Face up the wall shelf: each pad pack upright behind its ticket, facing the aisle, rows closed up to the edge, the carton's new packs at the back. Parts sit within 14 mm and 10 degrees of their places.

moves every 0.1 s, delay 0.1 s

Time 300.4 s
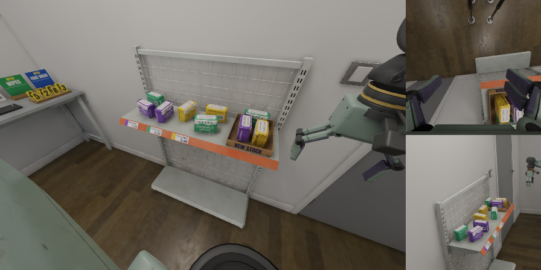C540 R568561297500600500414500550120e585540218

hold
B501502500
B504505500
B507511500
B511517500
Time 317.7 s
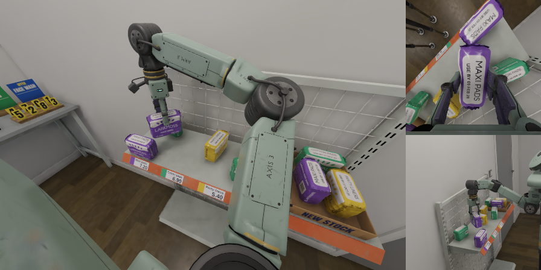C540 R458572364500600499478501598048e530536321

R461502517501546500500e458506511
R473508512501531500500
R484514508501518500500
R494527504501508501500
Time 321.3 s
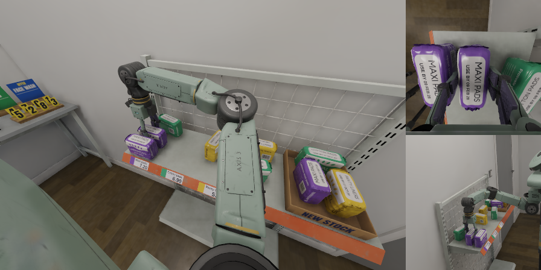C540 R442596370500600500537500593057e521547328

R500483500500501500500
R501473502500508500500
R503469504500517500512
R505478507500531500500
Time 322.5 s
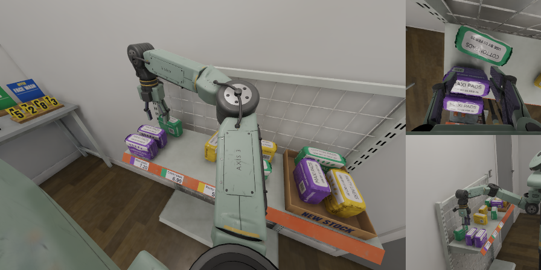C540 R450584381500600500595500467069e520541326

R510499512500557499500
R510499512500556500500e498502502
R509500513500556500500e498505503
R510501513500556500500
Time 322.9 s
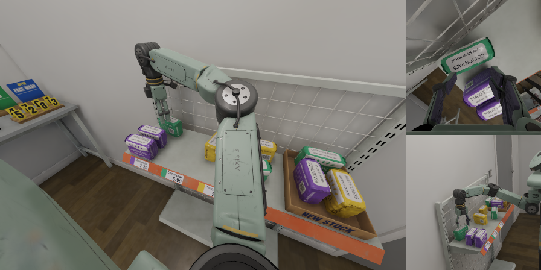C540 R454584386500600500540500408069e520541326

R509500512500553500500
R509500511500549500500
R508500510500542500500
R505500506500528500500
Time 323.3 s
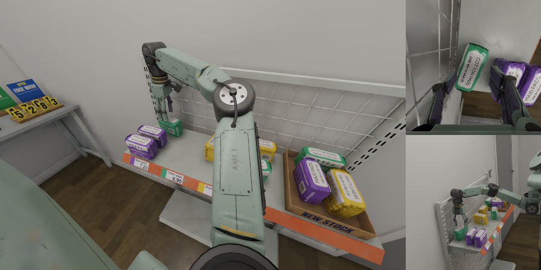C540 R459585391500600500462500407069e518540325

R502500503500515500500
R501500501
R501500501500502500500
R500500500
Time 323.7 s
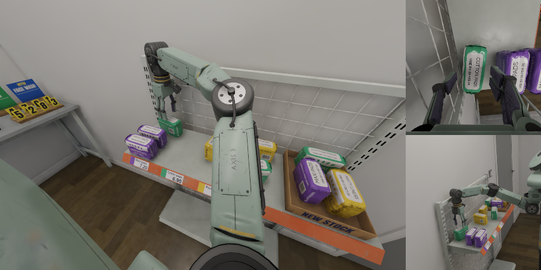C540 R459584392500600500450500414069e518540325

hold
R500500500500499499510
R500502500500495500500
R499504499500491500500
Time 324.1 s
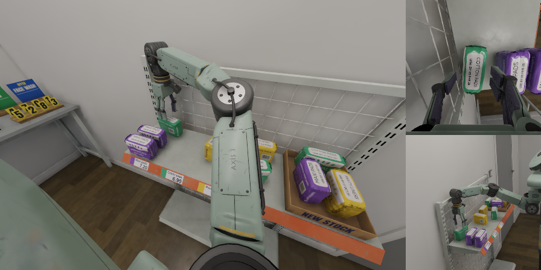C540 R459585392500600500452500412076e518540325

R499510499500490500500
R499515499500491500500
R500520500500494500500
R500521500500497500500
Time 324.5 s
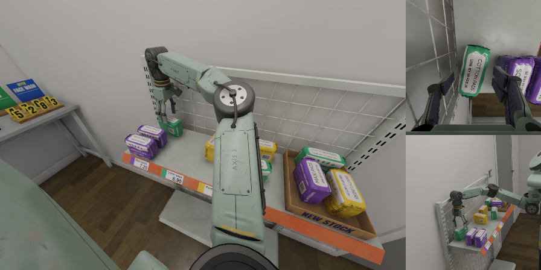C540 R459591392500600500463500407079e520542326

R500517500
R500513500
R500507500
R500504500
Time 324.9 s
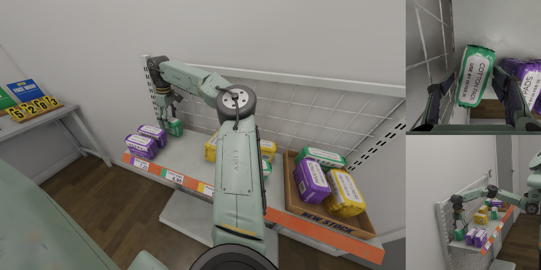C540 R459596392500600500464500407079e521544327

hold
hold
R500500500500500500468
hold
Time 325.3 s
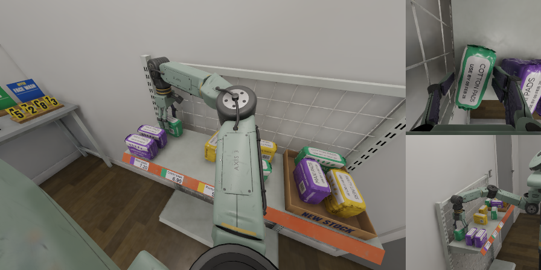C540 R459597392500600500464500407078e521545327

hold
hold
hold
hold
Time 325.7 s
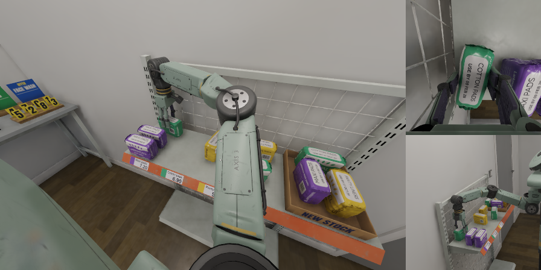C540 R459597392500600500464500407049e521545327

hold
hold
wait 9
R500493500
R500482500
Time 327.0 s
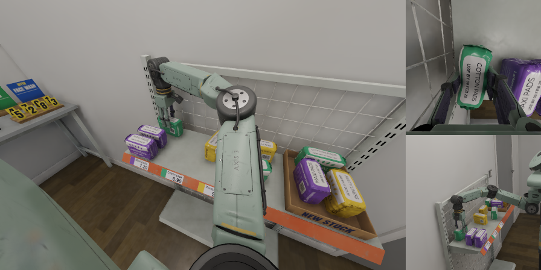C540 R459596392500600500464500407048e521544327

R500463499500499500500
R500450498500497500500
R501449493500489500500
R503460487500479500500
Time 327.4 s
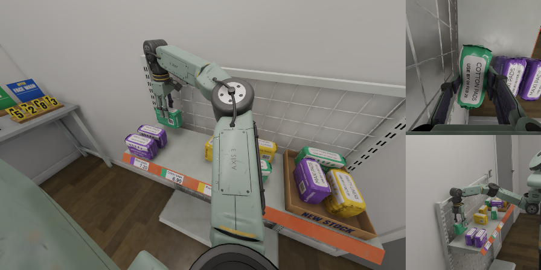C540 R459578391500600500470500405048e517538324

R506477479500465500500
R508492473500454500500
R510500469500447500500
R510501467500445500500
